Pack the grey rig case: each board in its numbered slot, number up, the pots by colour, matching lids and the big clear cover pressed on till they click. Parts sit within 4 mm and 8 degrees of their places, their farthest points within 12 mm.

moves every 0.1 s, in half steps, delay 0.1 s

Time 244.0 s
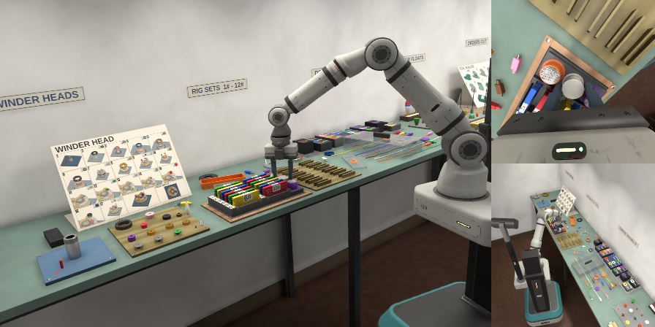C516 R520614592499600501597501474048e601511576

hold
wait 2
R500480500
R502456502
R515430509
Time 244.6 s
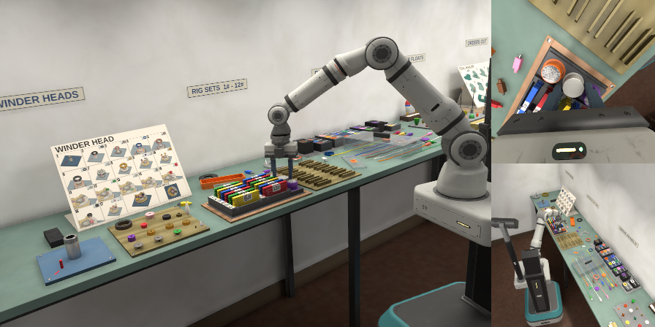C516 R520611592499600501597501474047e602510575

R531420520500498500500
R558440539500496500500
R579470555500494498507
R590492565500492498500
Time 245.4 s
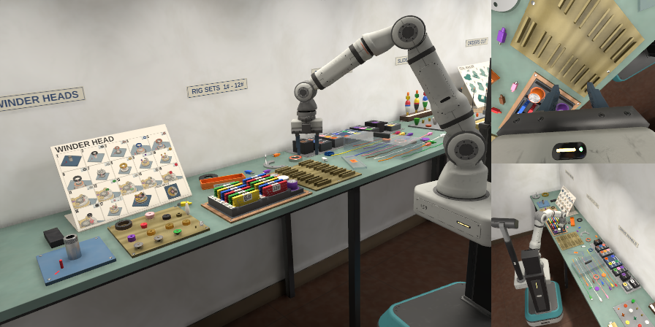C516 R548597612498600501598502481054e624497579

R590500565500492498500
R590500565500492498500
R590500563500492498500
R590500563500494500500
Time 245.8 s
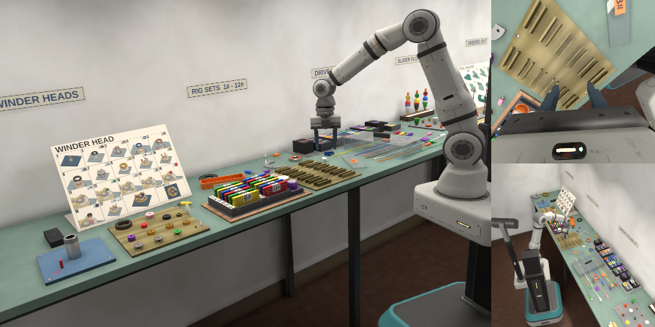C516 R567597626499600500599501487054e635493582

R590500565500494500500
R590500565500492498500
R590500565502492498500
R590500565502492498500
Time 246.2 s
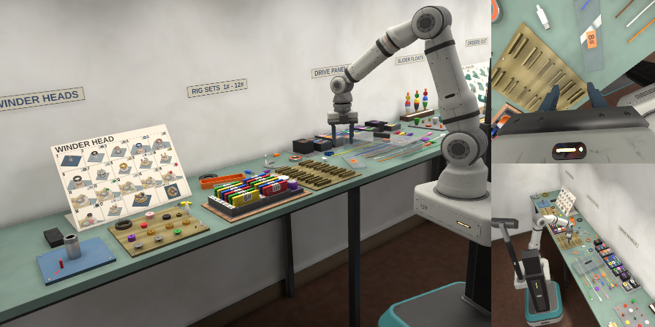C516 R587597640499600500600501492054e644491583

R590500565500494498500
R590498565500494498500
R590498565500492500500
R590498565502492500500
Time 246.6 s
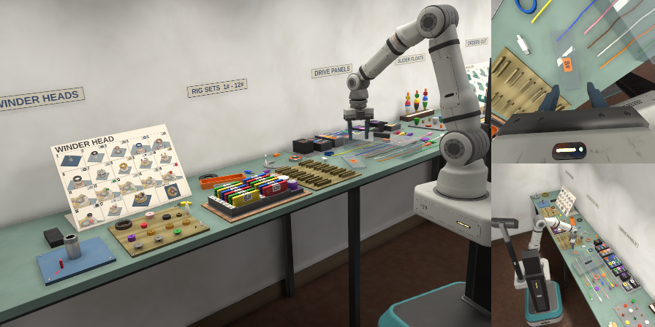C516 R606597654499600500600501498054e650491586

R587500567502492498500
R587500567500492498500
R589500567500494498500
R590500565500494498500
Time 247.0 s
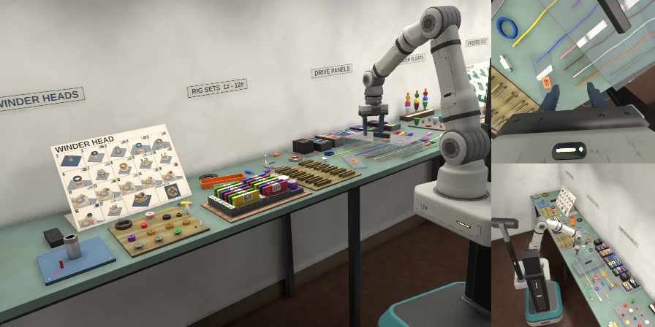C516 R626597668499600500600501504054e654491592

R590500565500492498500
R589500567502492500500
R589500567502494500500
R590500565500494498500
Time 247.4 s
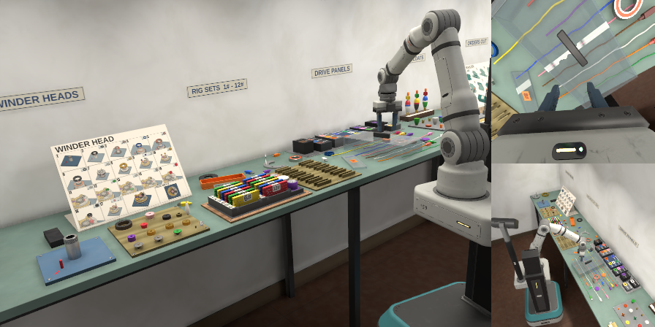C516 R645597682499600501600501509054e658494600

R590502565500492498500
R589500567500492498500
R590500565500494498500
R589500567502494500500
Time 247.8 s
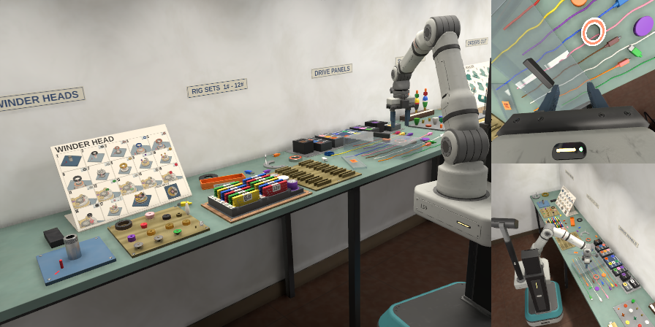C516 R665597697500600500599500514054e664498610

R590500565502492500500
R590500565500492498500
R590500565500492498500
R589500567502494500500
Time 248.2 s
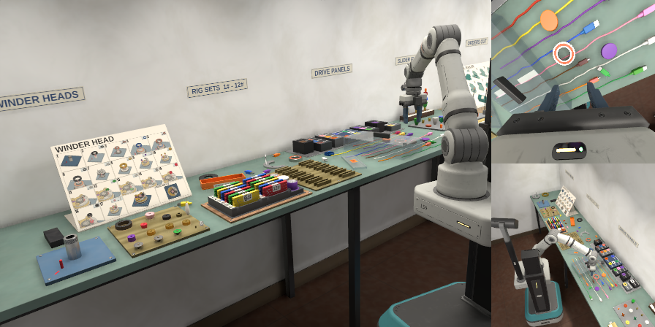C516 R684597711500600500598500520054e672506622

R590504565502494500500
R583524560500494498500
R570546552500494498500
R541568530
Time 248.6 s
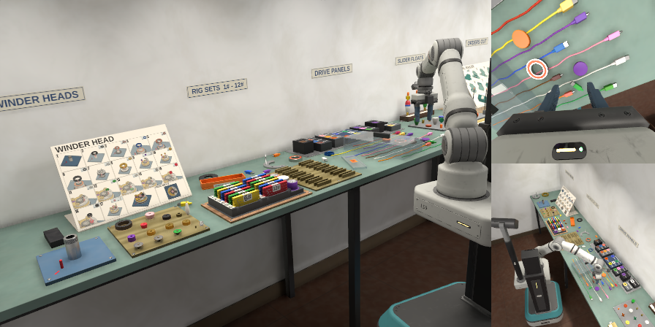C516 R703601724500600500597500524054e681518634

R514580511
R500566500
R498542500
R498518500
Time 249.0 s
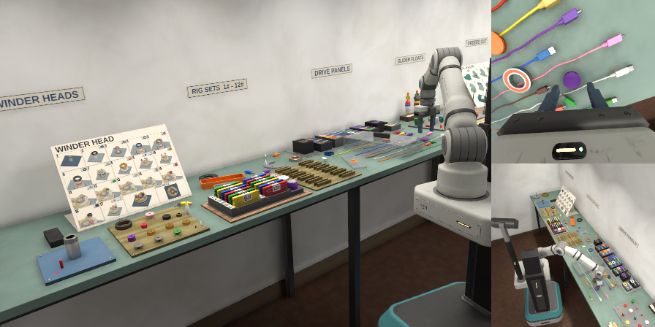C516 R706615727500600500597500525054e685526640

hold
hold
hold
R498518500
R496536499
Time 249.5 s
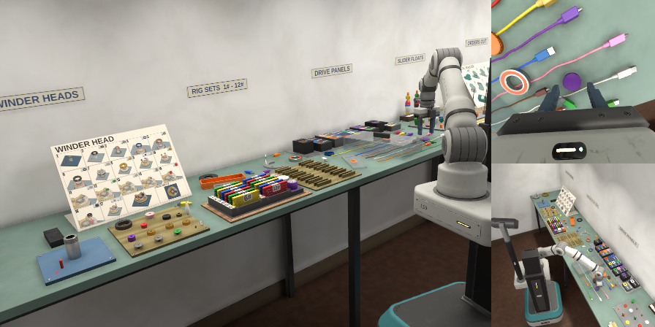C516 R706617727500600501597500525054e685526641

R496540499
R498530498
R500516500
R500506500
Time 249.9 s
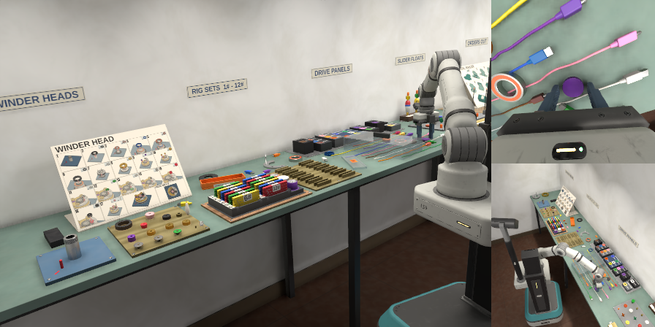C516 R706624726500600501597500525054e685529642

hold
R498498500500500500480
hold
R500500500
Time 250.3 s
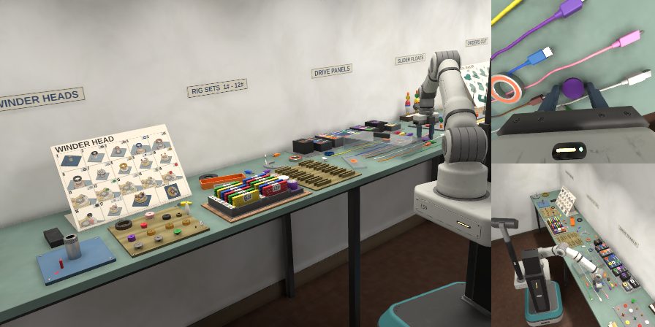C516 R705625726500600501597500525050e685529643

hold
hold
hold
hold
R500500500500500500490
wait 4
R500478500
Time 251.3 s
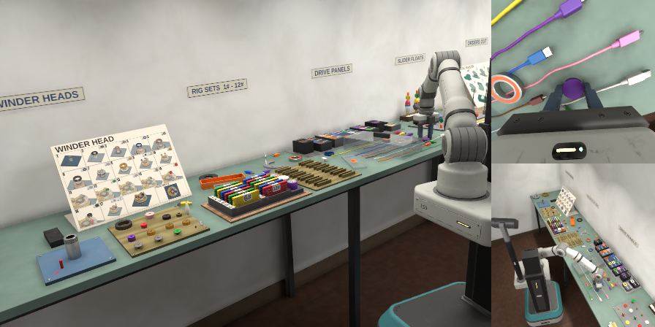C516 R706625726500600501597500525042e685529643

R498452498
R497420495
R490404490
R468418466500502500500
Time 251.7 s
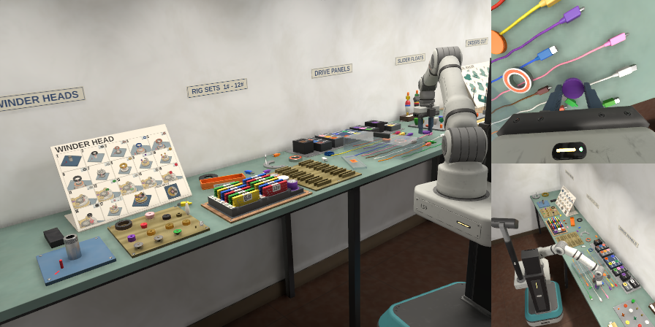C516 R705613726500600501597499525042e684525640

R442446439500504500500
R425474423500506500500
R421492418498506500500
R420500418498506500500
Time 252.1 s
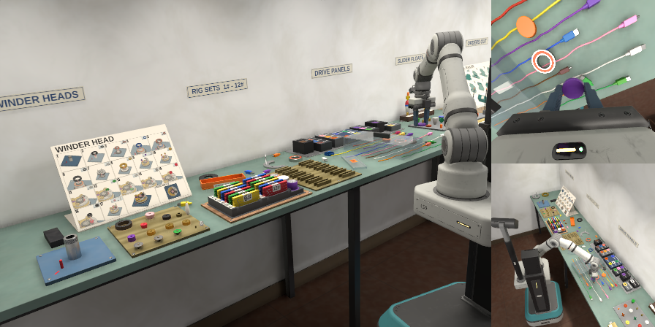C516 R693603713501600502598499522042e678512628

R420498416500506502500
R422498416500508502500
R422500416
R420500418498506500500
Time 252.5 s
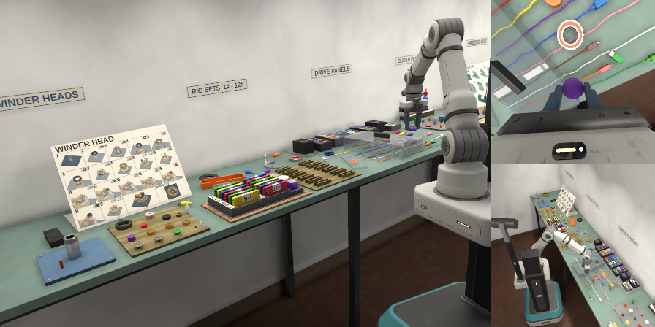C516 R676603695500600502599499517042e670501614

R420498418498508500500
R421500418500508502500
R421500418500506502500
R422500416500506502500
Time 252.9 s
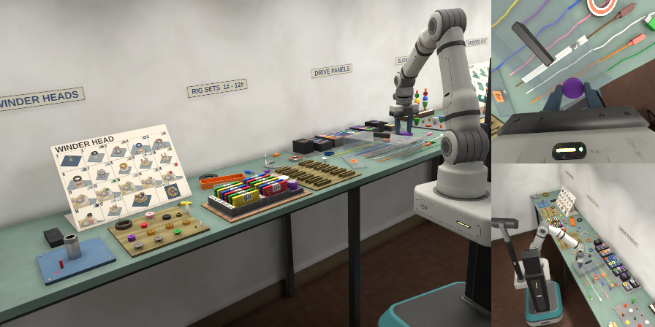C516 R659603677500600502599500512042e664494600

R420498418498506500500
R419498420498506500500
R417500422500506502500
R416500424500506502500
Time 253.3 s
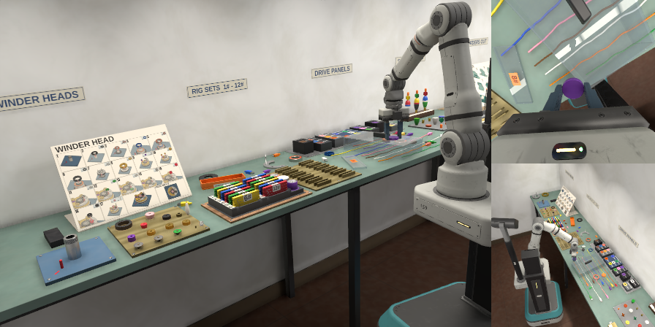C516 R641603660501600501600499508042e660490587

R414500425500506502500
R414500427498506502500
R411498429498506502500
R409498432500506500500
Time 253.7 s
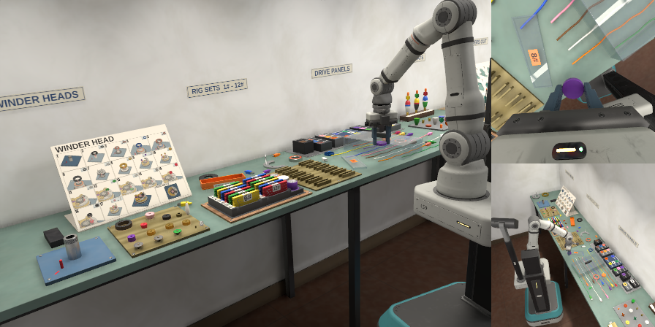C516 R623603643500600501600500503042e658488578

R407500432500506500500
R406500434498506502500
R406500438498508502500
R403500441500508502500
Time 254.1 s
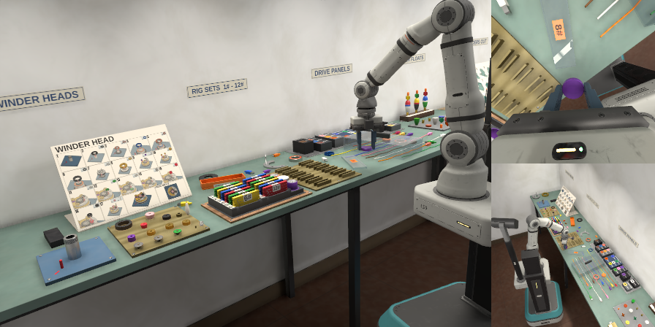C516 R603603629500600501600500498042e655488574

R401498441500506502500
R399498441498506502500
R399500443498506502500
R399500443500506500500
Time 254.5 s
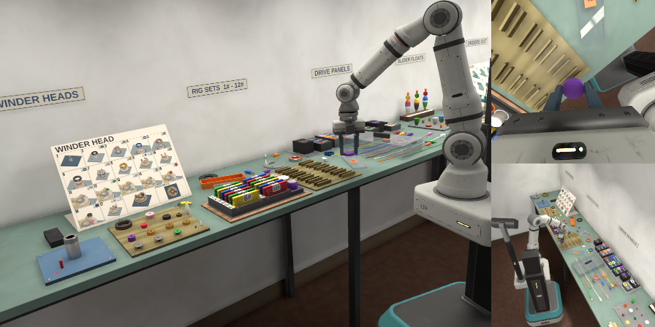C516 R582603615500600501600500493042e648489575

R399500443500506500500
R399500441500506502500
R399500443498506502500
R399498443498506502500
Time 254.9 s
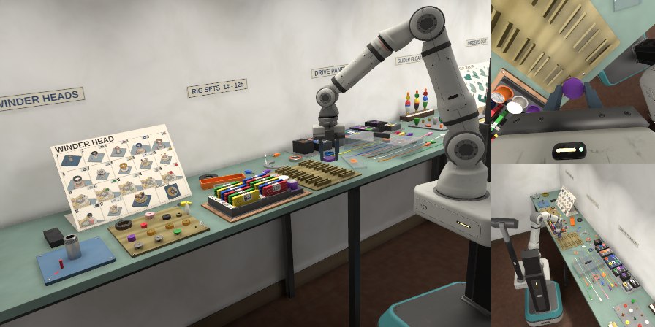C516 R561603602500600501599500488042e636492575

R399500443500506502500
R399500441500506502500
R401502441500506502500
R410514447500506500500
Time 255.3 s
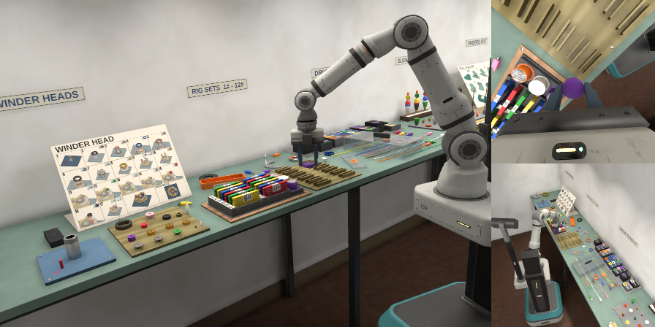C516 R540603590499600501599501484042e622497573

R423526455500506500500
R452530473
R479528490
R496516497
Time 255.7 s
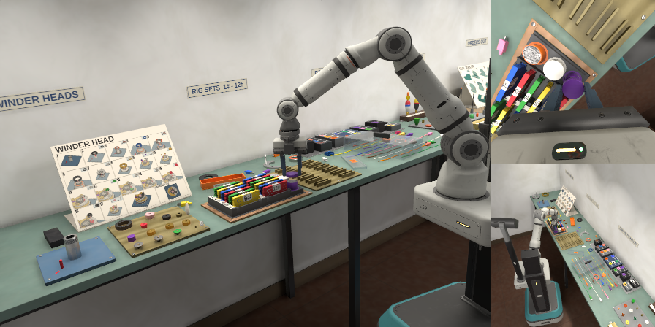C516 R527608581500600501598500480042e609504570

hold
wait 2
R500500502
hold
R500500502
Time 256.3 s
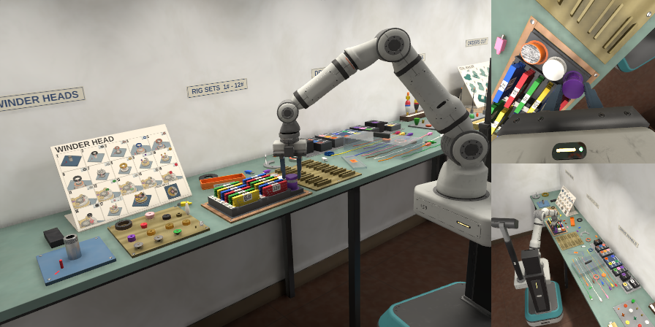C516 R527609581499600501598501481042e608505570

hold
hold
R500510500500504502500
R500520500500506502500
R500526500500506500500
